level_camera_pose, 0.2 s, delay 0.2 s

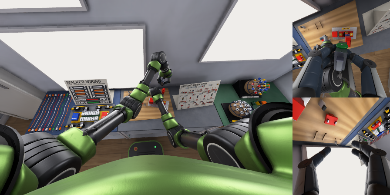R -30 832 491, -63 76 17, -62 -36 -70, 52, tips 0 -35 146, 12 34 146, -12 34 147. L 133 634 495, -4 100 6, 94 6 -34, 8, tips 0 14 144, 12 -11 146, -12 -11 146. Base. Camera 1753, 0 87 49, 100 0 0
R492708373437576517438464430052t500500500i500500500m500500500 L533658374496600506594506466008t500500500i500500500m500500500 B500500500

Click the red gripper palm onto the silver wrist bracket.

R484718374479598498495497400052i500501500m500501500 L540658370494600501597506477000t500472484i500526486m500526486
